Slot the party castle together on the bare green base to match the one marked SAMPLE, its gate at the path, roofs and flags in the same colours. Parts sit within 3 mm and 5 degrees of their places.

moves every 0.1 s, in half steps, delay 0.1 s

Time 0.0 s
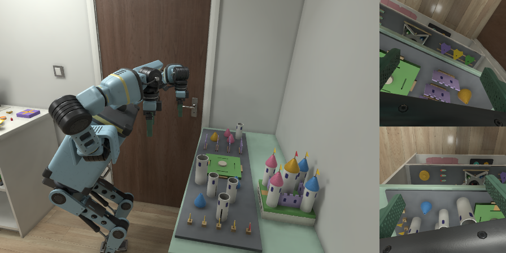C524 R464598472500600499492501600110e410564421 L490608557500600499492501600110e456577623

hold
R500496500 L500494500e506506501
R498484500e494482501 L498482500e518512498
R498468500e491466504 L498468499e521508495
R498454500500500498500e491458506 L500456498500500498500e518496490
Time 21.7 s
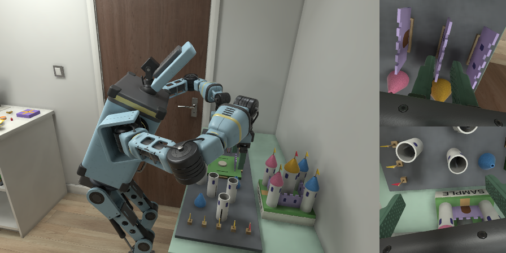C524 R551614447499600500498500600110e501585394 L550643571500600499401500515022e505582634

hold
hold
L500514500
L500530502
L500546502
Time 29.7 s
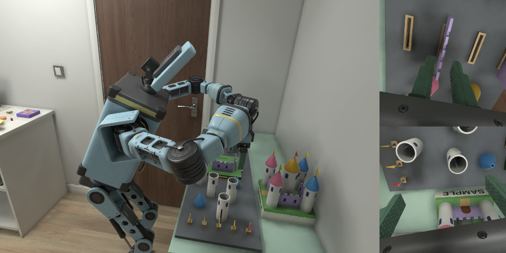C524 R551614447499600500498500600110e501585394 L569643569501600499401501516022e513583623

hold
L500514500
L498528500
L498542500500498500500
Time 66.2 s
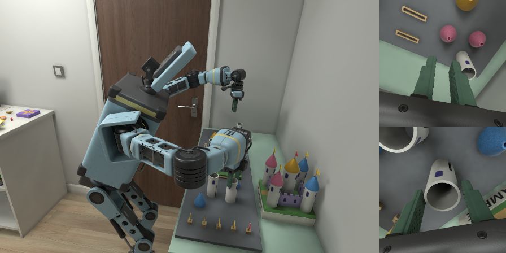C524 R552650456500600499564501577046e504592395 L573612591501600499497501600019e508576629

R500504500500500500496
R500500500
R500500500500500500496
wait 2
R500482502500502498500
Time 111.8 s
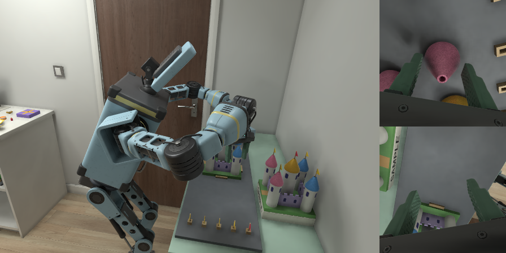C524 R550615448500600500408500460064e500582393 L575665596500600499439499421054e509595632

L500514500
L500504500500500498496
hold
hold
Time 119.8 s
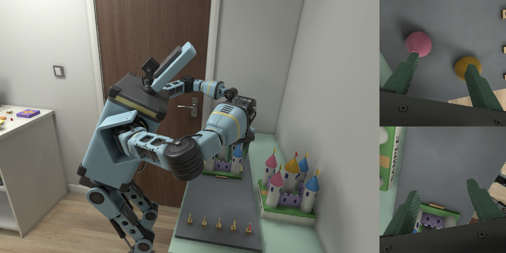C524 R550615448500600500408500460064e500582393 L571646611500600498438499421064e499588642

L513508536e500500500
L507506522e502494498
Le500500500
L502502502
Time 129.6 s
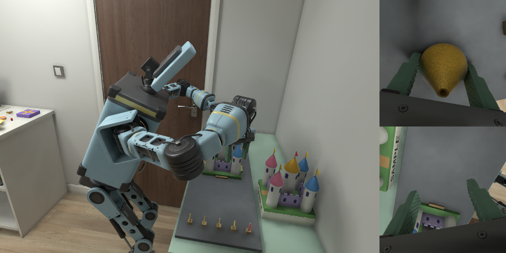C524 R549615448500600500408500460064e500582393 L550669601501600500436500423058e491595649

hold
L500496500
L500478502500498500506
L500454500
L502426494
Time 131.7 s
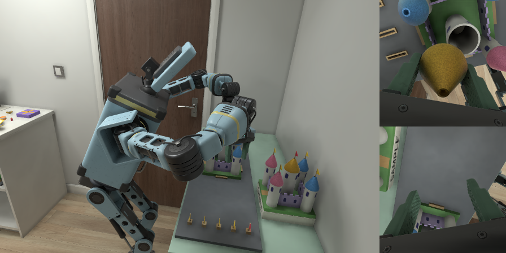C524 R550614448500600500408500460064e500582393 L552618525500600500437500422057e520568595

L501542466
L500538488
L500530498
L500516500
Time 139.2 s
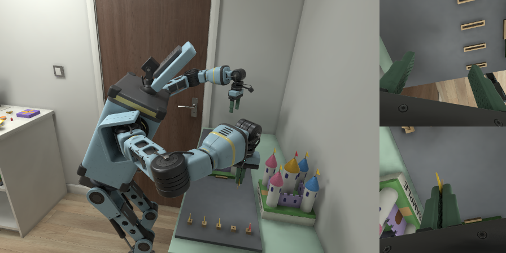C524 R553629440500600505401500514003e497588389 L573612591501600499444499417074e507573628

R520472605e564474562
R518474605e562476568
R518474605500500500500e558478572
R518474605498500500500e553478578
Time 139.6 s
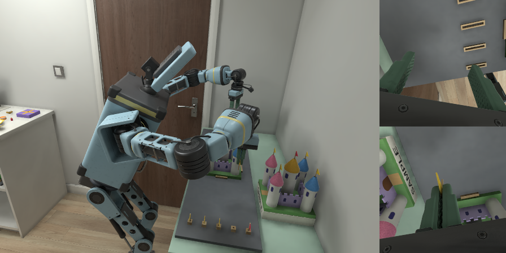C524 R557623463500600503401500514003e510582404 L573612591501600499444499417074e507574628

R520472605e551474586
R520472605e543474590
R518476605498500500500e539476595
R518474605e531478597
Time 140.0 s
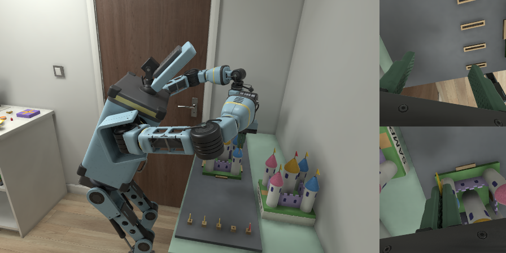C524 R561617483500600502401500514003e518578419 L573612591501600499444499417074e507573628

R518474605e525478601
R518476603498500500500
R520472605498500498500
R518476605498500498500
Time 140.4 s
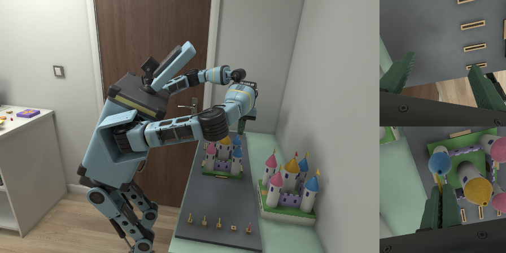C524 R565611506500600500401500515003e524573443 L573612591501600499444500417074e507573628

R519478601
R517492591498500498500
R515512575
R510530548
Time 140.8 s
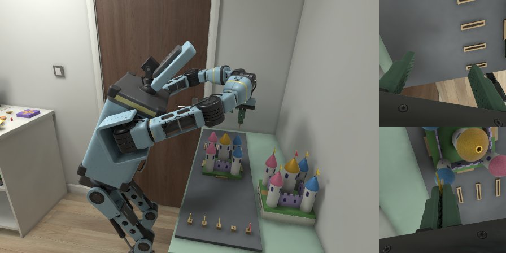C524 R569608531501600498401501515003e522572475 L573612591501600499444499417074e507573628

R507542524
R504538508e504512502 Le500500500
R502526502
R500512500500500500500
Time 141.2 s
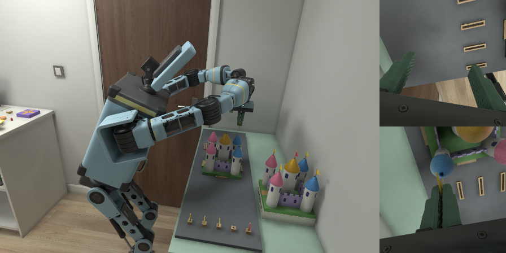C524 R571615536501600498401502515003e522575478 L573612591501600499444499417074e507573628

hold
hold
hold
R500502500500502500500
R502506500498504500500
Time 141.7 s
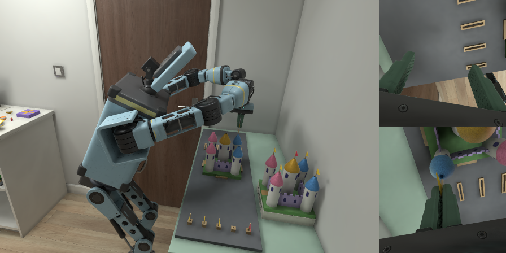C524 R571617536501600498401502515003e523576477 L573612591501600499444499417074e507573628

R502510498
R500510500
R500510500
R500510500
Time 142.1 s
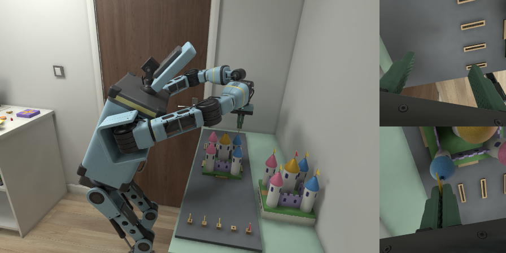C524 R571618536501600497401502516003e523577477 L573612591501600499444499417074e507573628

R500510498
R500510500
R500510500
R500510500
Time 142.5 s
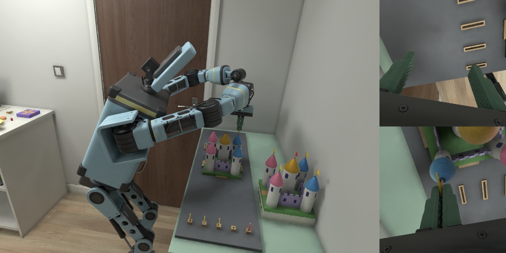C524 R571621536501600497401502516003e524578477 L573612591501600499444499417074e507573628

R502510498
R500510498
R500510500
R500510500
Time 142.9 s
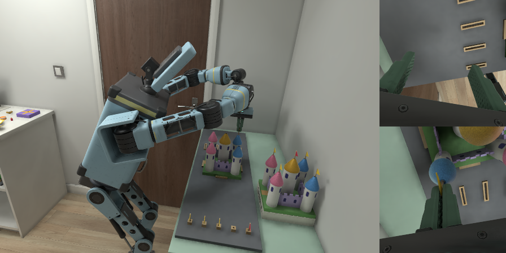C524 R571623535501600497401502516003e524579476 L573612591501600499444499417074e507573628

R500508500
hold
hold
R500502500500502502517
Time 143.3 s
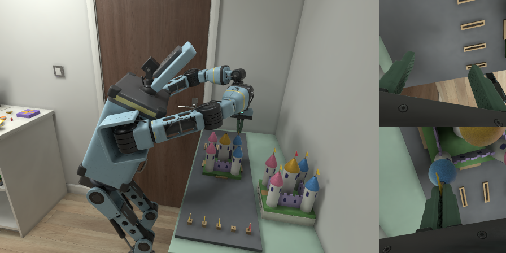C524 R571624535501600497401502516003e524580476 L573612591501600499444499417074e507573628

hold
R500500500500500500500
R500500500
R500488500
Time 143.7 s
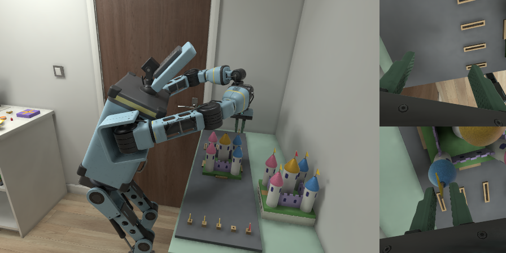C524 R571624535501600497401501517020e524580476 L573612591501600499444499417074e507573628

R500470500
R494454486
R485450457
R480466429502498500500e511476408
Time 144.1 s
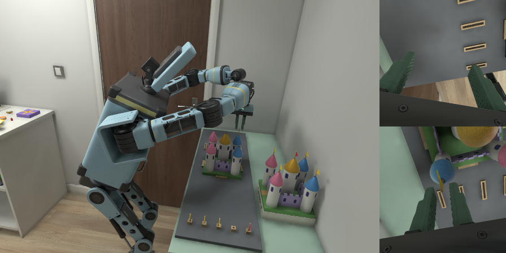C524 R569616531501600497401502517020e524576471 L573612591501600499444499417074e507573628

R475500411e510490380
R471526403502500500500
R469534399
R467534397502500502500
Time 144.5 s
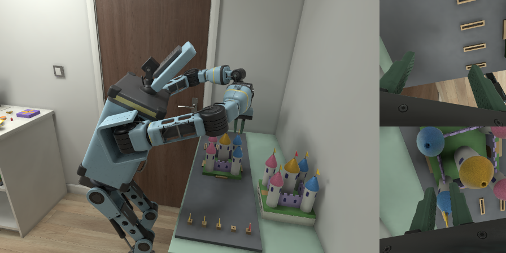C524 R564618513502600499401502516020e526575451 L573612591501600499444499417074e507573628

R468534395504500502500e478520379
R466536393e468518383
R466534393
R468534395502498500503
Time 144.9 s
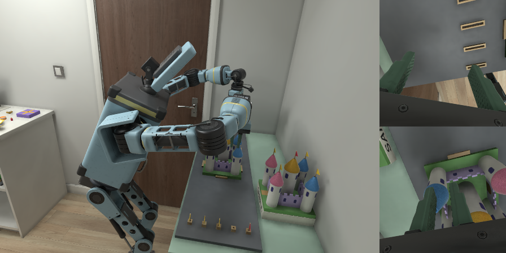C524 R556626487501600501401501516020e519581419 L573612591501600499444499417074e507573628

R468536395
R470532395502500502500e443524412
R468534395502500502500e435522416
R468534395502500500500e427526417
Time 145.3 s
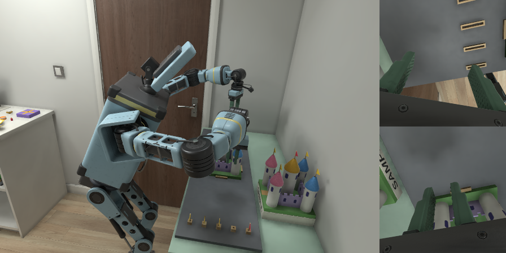C524 R550633467501600503401500516023e510586403 L573612591501600499444499417074e507573628

R468534395502500500500e423528425
R468532395e418524433
R468532395502500500500e414520441
R467534399e412522447
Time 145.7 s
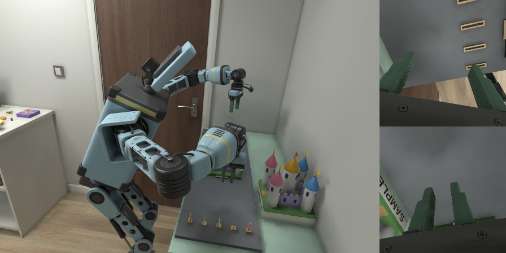C524 R541641441501600505401500515023e487593382 L573612591501600499444499417074e507573628

R471528407e423518461
R475526419502498502500e431514470
R480522433
R484516447500500500500
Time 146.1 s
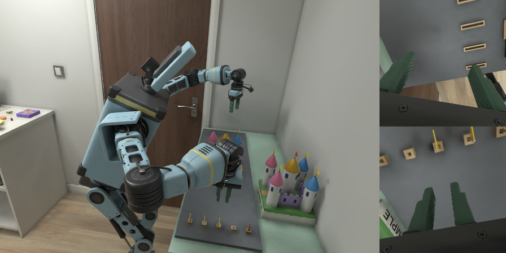C524 R536647422500600507401499514023e472596375 L573612591501600499444499417074e507573628

R487512464
R493506478
hold
R500500498
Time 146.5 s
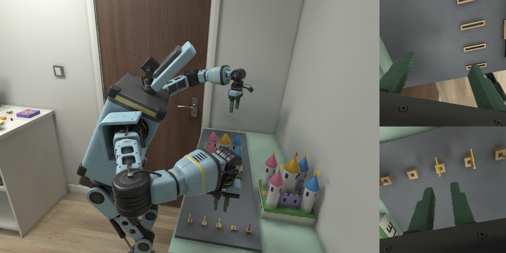C524 R534649417500600507401499514023e467597374 L573612591501600499444499417074e507573628

hold
hold
R502520500
R504542500
R502552500
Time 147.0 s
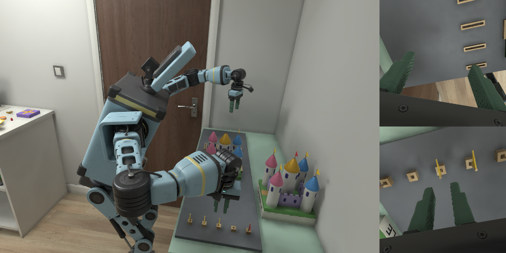C524 R534652417500600507401499514023e467597374 L573612591501600499444499417074e507573628

R502552500
R502542500
R500528500500500500478
R500514500
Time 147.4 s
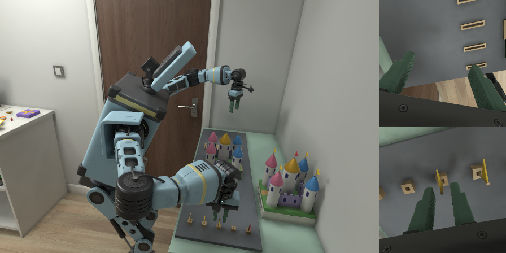C524 R535662417500600507401499514016e468600374 L573612591501600499444499417074e507573628

hold
hold
R500496500
R500480500
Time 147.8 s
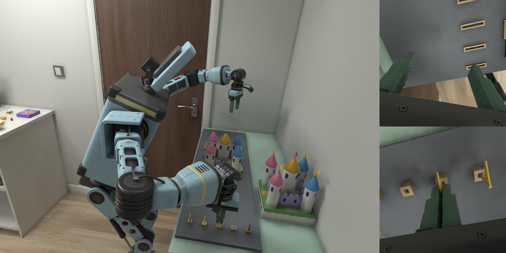C524 R535663417500600507401499514003e468600374 L573612591501600499444499417074e507573628

R502458504
R509442526
R518432553
R527438577498498502500e567476524
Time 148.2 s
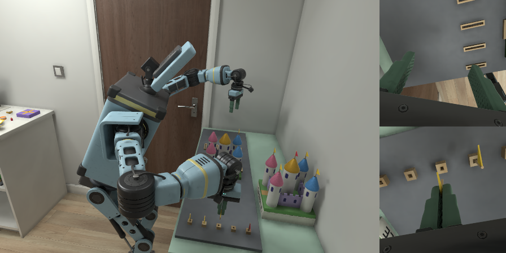C524 R536653421501600507401500515003e470598375 L573612591501600499444500417074e507573628

R533448593e585472537
R535454599498500500500e585472543
R535454599
R535452597498500500500 L500498500500500500500
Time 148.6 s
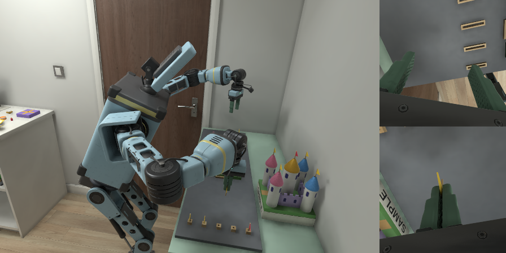C524 R544639444500600505401500514003e491591385 L573612591501600499444500417074e507573628

R535456599496500500500
R535452599
R535452599498500500500e569466578
R535454599498500500500e561462582
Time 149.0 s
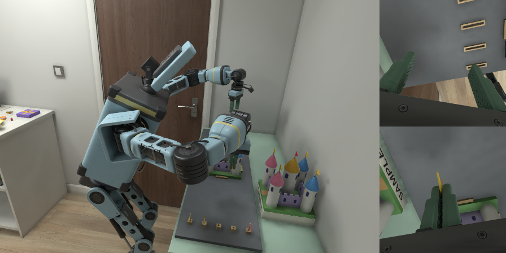C524 R551630463500600503401500514003e505587397 L573612591500600499444499417074e507573628

R535452599e555464588
R535452597498500498500e549466594
R535454595e545470598
R531460587498500500500e533476593
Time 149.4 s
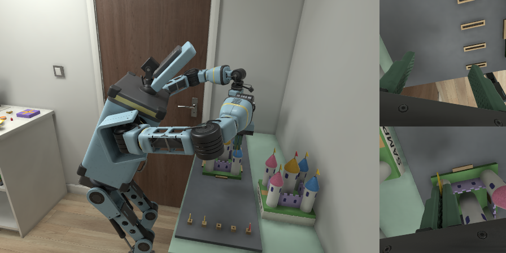C524 R560619487501600500401501515003e520577422 L573612591501600499444499417074e507573628

R527466577498500500500e523478585
R522478565e516484571
R516494549e512492554
R509508526
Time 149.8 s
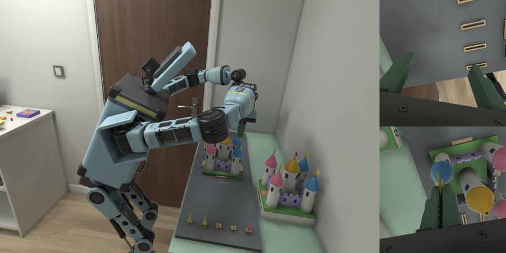C524 R565614502500600499401501515003e524574438 L573612591500600499444499417074e507573628

R504518510
R502516500500500500500
hold
hold
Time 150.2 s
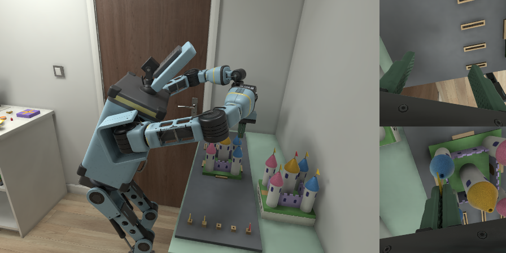C524 R565616503501600499401501514003e524575439 L573612591500600499444499417074e507573628

hold
R500502500498500500500
R500506502496496500500
R500510502496494500500
R500512500
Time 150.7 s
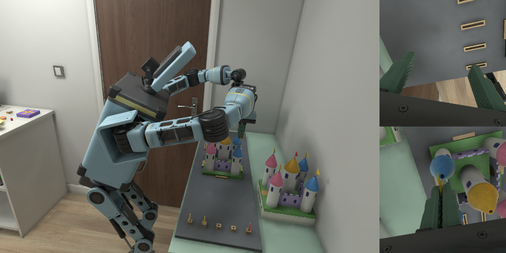C524 R565617503501600497401501512003e525575440 L573612591501600499444499417074e507573628

R500512500
R500510500
R500510500
R500512500
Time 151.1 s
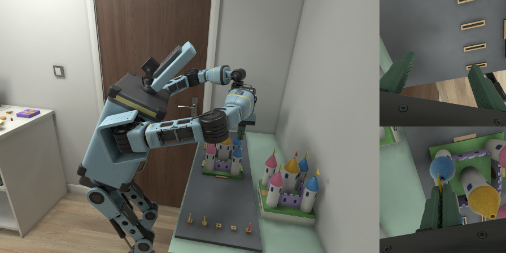C524 R565620503501600497401501512003e525577440 L573612591501600499444499417074e507573628

R498512500
R498510500
R500510500
R500510498
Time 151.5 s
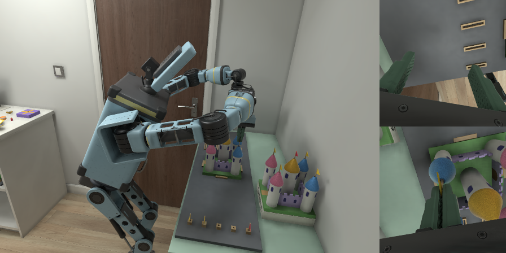C524 R565622503501600497401501512003e525578439 L573612591501600499444499417074e507573628

R500510498
R500510500
R500510500
hold
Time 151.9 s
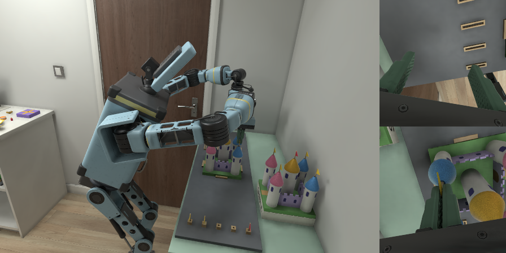C524 R565624503501600497401501512003e525579439 L573612591501600499444499417074e507573628

hold
R500502500500500500517
hold
hold
hold
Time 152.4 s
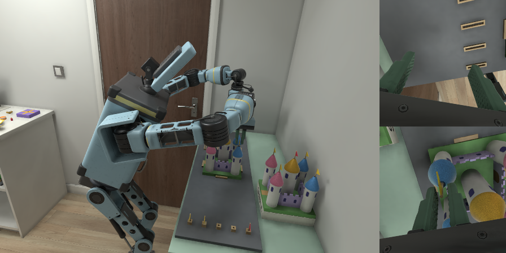C524 R565625503501600497401501512020e525579439 L573612591500600499444499417074e507573628

R500496500
R500482500
R498464498
R487452482
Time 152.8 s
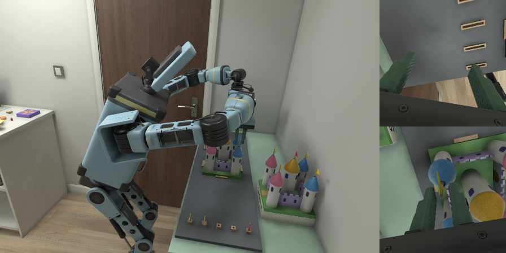C524 R565623503501600497401501512020e525579439 L573612591500600499444499417074e507573628

R471452461500502500500e480470455
R456480436502502500500
R445512420502502500500
R441534414502502500500
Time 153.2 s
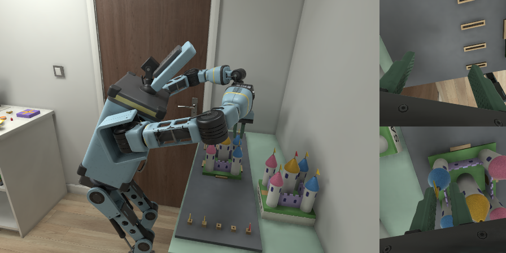C524 R558615493502600498401502513020e520575424 L573612591501600499444499417074e507573628

R441534416502502500503
R439534416502502500500e451524406
R439534416e441522408
R439536414502502500500e433524414
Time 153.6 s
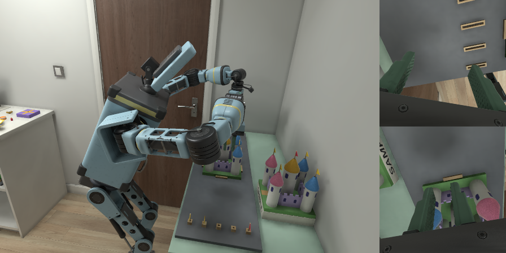C524 R544623474502600499401502514023e509581403 L573612591500600499444499417074e507573628

R441536414
R441534414502502502500
R441534414
R441534416502502500500
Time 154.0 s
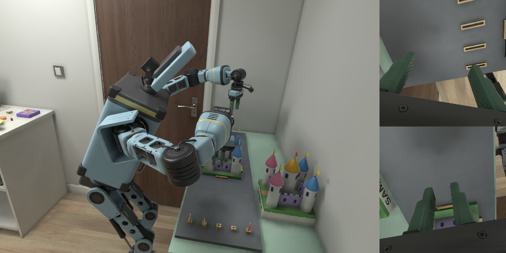C524 R531631455502600502401502516023e490588385 L573612591501600499444499417074e507573628

R441534416
R441532416502502500500
R441532418502502500500
R447530424
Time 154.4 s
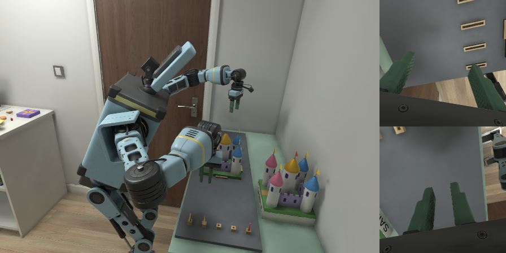C524 R518638436503600504402502517023e465595373 L573612591501600499444499417074e507573628

R454528434500502500500
R466528451
R475532465
R487530480
